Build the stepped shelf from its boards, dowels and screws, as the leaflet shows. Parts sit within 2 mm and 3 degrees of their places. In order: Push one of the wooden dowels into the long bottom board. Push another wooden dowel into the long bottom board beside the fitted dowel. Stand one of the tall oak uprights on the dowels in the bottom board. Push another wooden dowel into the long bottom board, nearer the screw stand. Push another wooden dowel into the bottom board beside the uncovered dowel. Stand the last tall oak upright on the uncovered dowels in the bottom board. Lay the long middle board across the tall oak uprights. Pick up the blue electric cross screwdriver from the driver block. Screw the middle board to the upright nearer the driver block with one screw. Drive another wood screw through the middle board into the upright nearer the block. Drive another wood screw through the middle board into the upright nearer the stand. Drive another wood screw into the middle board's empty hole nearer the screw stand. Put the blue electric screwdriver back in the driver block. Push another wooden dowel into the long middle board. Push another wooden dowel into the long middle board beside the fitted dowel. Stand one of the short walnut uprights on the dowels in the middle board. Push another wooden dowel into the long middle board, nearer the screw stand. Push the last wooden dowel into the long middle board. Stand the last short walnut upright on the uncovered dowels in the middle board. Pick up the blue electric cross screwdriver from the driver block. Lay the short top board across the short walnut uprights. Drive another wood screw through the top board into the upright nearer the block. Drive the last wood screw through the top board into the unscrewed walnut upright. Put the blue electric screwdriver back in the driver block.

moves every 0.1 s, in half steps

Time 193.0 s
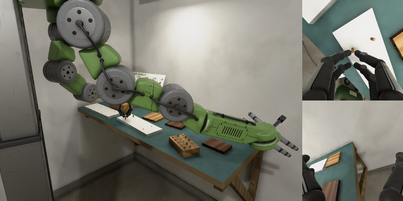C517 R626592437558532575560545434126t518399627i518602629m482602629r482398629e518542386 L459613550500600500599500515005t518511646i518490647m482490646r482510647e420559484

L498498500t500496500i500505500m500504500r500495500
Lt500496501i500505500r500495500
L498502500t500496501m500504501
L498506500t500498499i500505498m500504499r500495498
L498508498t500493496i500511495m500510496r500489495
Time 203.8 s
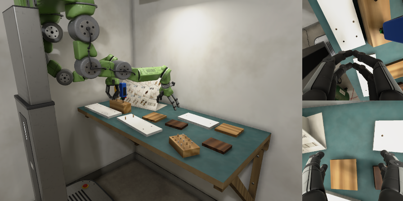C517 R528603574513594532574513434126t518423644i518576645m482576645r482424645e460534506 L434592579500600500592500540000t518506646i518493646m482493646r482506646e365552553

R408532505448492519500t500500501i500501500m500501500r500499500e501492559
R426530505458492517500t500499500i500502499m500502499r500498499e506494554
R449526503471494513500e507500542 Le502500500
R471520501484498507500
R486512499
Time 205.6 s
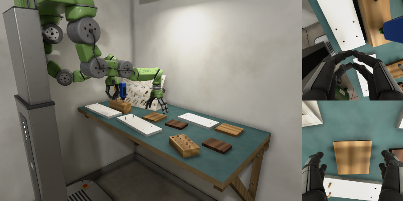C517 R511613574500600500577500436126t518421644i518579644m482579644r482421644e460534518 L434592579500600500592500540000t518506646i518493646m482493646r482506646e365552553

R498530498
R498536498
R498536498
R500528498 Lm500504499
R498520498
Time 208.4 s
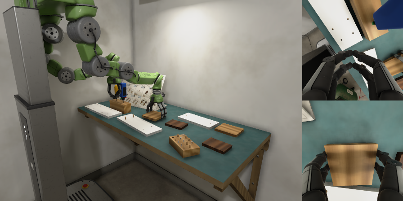C517 R511620574499600500578501437113t518433648i518562648m482562648r482433647e461537519 L439588576500600500598501522000t518506646i518493646m482494646r482507646e368549554

R487448494506488511500 L549458464500564498500i500503499
R476448487512476523500 L554454461500570498500
R466446486520464534500 L558448460500574500500m500503498
R455452479529456542500e517496473 L558450460500572500500i500503498
R451454477539452544500e514506466 L558452460500572498500e531476500
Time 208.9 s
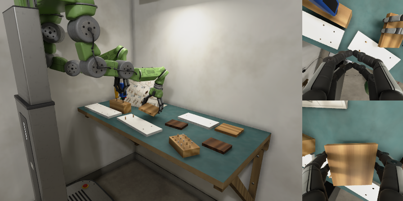C517 R502607571472595513588531464113t518433648i518562648m482562648r482433647e462534513 L454576566499600500591501459000t518506646i518493646m482494646r482507646e380537554

R449454476547452541500 L556454461498572498500
R447456476554454536500 L549464466498562500500
R445460476561460532500 L538474472500548500500
R444466475566466526500 L522490482500532498500
R444472475571470521500 L510498492500518498500
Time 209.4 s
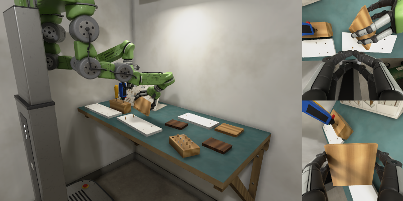C517 R488597565439568541579558522113t518433648i518562648m482562648r482433647e462536502 L465570559500600500564500423000t518506646i518493646m482494646r482507646e391530553

R443480477576476516500 L500502498
R445486478577484512500
R445488478579492504500
R445490480579498500500
R445492480576504496500
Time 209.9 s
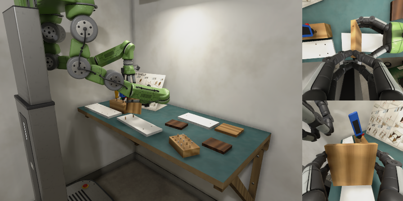C517 R474592560431525568572529562113t518433648i518562648m482562648r482433647e452545491 L465570559500600500563500422000t518506646i518493646m482494646r482507646e391530553

R451496481570508493500
R460504485556510492500
R471510491540510493500 L498498500i500504499e502492500
R483514495523506498500 Le502492500
R492512499
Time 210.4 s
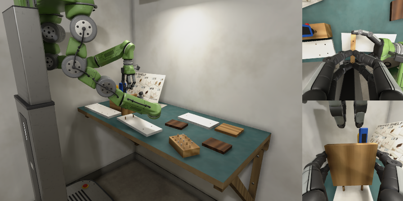C517 R466594558438500578578500562113t518433648i518562648m482562648r482433647e444552486 L465570559500600500563500422000t518506646i518493646m482494646r482507646e391529553

hold
R498500502
hold
R496498499500500498500
hold
hold
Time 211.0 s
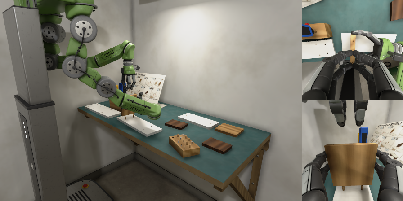C517 R466594558437500578578500563113t518433648i518562648m482562648r482433647e444553486 L465570559500600500563500422000t518506646i518493646m482494646r482507646e391529553

R498502500 L498502500
R498504502 L498506500
R498506502 L496512501
R496508501 L496518501
R496510499 L496524499
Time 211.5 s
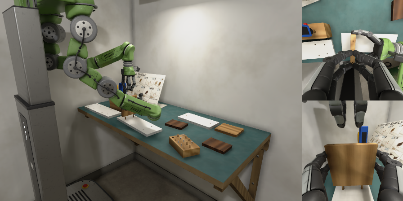C517 R466596558437500578578500563113t518433648i518562648m482562648r482433647e445553487 L465573559500600500563500422000t518506646i518493646m482494646r482507646e391531553

R496510499 L496526499
R498508502 L496528499
R496508501 L496528501498500500500
R496508499 L498524502r500496499
R496506499500500500500 L498520502
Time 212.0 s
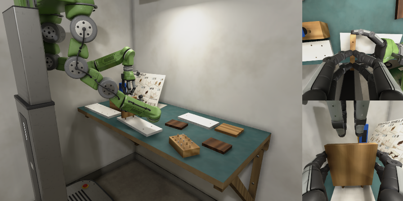C517 R466598558438500578578500562113t519433648i518562648m482562648r482433647e446554487 L465580559500600500563500422000t518506646i518493646m482494646r482507646e390536553

R496506499 L498514500
R496508499 L498508500m500504499
L498504500
hold
hold
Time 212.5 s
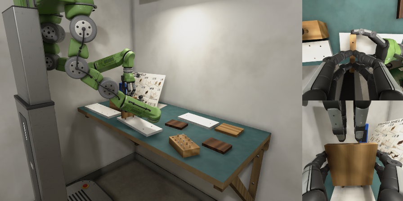C517 R466598558438500578578500562113t519433648i518562648m482562648r482433647e447554487 L465583559500600500563500422000t518506646i518493646m482493646r482506646e390537553

hold
R494504499500500500500 L498502502
L500504502
R496506499 L500508502
R496508499 L498510502
R494510499 L496514501t500498499
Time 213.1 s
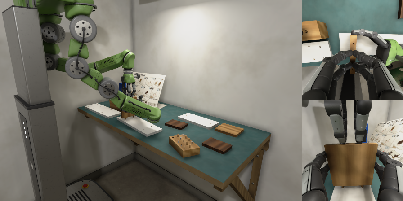C517 R466599558438499578578500562113t519433648i518562648m482562648r482433647e447554487 L465584559500600500563500422000t518506646i518493646m482494646r482506646e390538553

R494512499 L498516502
R496516499 L498520502i500503499
R496516499 L496526501t500494497i500508496m500508496r500491496
R494518499r500572491 L496528501t500493497i500509496m500510496r500490496
R496520501 L495532503
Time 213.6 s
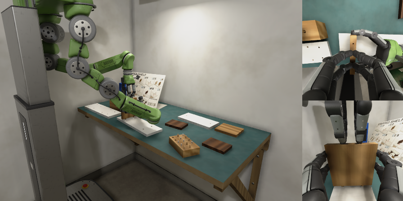C517 R466600558438499578578499562113t519433648i518562648m482562648r482433647e448555488 L465586559501600500563499422000t518506645i518494645m482494645r482506645e389539553

R496520501r500570492 L495536503t500493498i500510497
R496522501 L493540503m500510497r500490497
R496524501 L493544505
R496524501 L491550504t500493498m500511497
R496524501 L491552504
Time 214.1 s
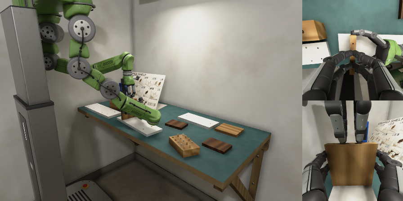C517 R466602558438499578578499562113t520433648i518562648m482562648r482433647e449555488 L465587559503600500563498422000t518505646i518494646m482494645r482505645e389540553

R496526501 L491554504t500492497i500511496r500489496
L491556504
R496524501
L491554504
hold
hold
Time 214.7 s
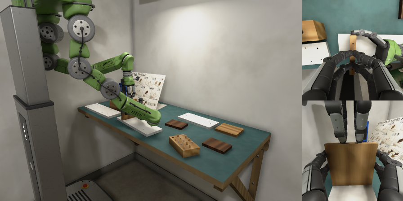C517 R466603558438499578578499562113t520433648i518562648m482562648r482433647e450555489 L465588559503600500563498422000t518505646i518494646m482494645r482505645e389541553

R496518501 L491544504
R496514499 L493534503
R496508499 L496522501
R496504499t499531504i500449497m500449497r500554499 L496508501
R498502500t500510502i500482502m500482502r500518503 L498500500t500497499i500506498m500506498r500494498
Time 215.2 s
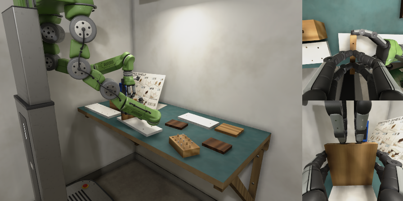C517 R466602558438499578578500562114t520432648i518562648m482562648r482433647e449555488 L465588559500600499563499422000t518505646i518494646m482495646r482506646e389540553

R498500500t501500500i500501500m500501500r500499500 L498492500t500504500i500496500m500496500r500503500
R498498498t500499500r500499500 L498488500t500510500i500490500m500490500r500509500
Rt500499500i500502500m500502500r500499500 L498488500m500490500r500509500
Rt500499501i500502501m500502501r500499501 L496488499
R496500499t500496500i500507500m500507500r500495500 L496486497
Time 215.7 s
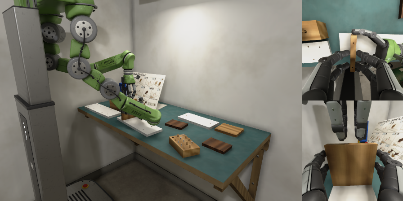C517 R466602558438500578578500562122t520428648i518566648m482566648r482429646e448555488 L465585559500600500563500422014t518515646i518485646m482485646r482515646e389539553

Rt499491497i500511498m500511498r500491498 L498482498
Rt499493497i500510497m500510497r500494498 L498478500r500501500
R501500496t499497498 L498480502
R506500489 L496486499
R513500482i500502499m500502499
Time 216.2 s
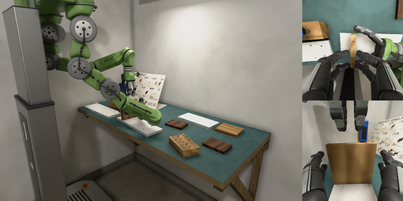C517 R467602557438500578578500562126t519422645i518577645m482577645r482422644e449555487 L465580559500600499563500422015t518516646i518484646m482484646r482516646e390536553

R523500476496500497500 L498498500
R539500477489500492500t500499499i500502499m500502499r500499499
R556502482479498484500
R571502491469496472500
R584502499458496464500r500499500
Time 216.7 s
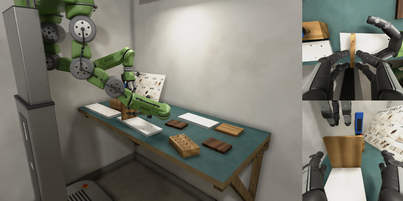C517 R482603552438522575577500564126t519421644i518579644m482578644r482422644e455552487 L465580559500600500563500422015t518516646i518484646m482484646r482516646e390536553

R590502506451496458500
R594502509449496458500
R594502511449494456500
R594504511449494454500
R594504511450496452500
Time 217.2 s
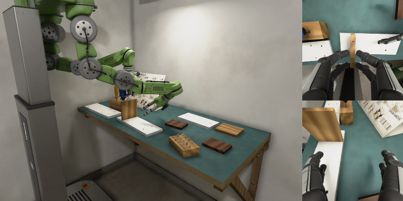C517 R508606554454573550574500567126t519421644i518579644m482579644r482421644e465545494 L465580559500600500563500422015t518516646i518484646m482484646r482516646e390536553

R592504511450496452500
R589506512450496452500
R589506512452496452500
R581508511455496455500
R570506509461496460500
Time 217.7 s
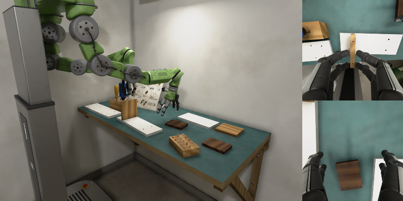C517 R532609556488599512571500570126t519421644i518579644m482579644r482421644e473539507 L465580559500600500563500422015t518516646i518484646m482484646r482516646e390536553

R550506507471498470500
R530504503481498480500
R510502500
R500500500497500495500
R496500499
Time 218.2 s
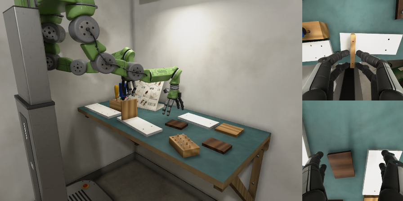C517 R539609556500600500570500571126t519421644i518579644m482579644r482421644e475537513 L465580559500600500563500422015t518516646i518484646m482484646r482516646e390536553

hold
hold
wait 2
R494498499
hold
hold
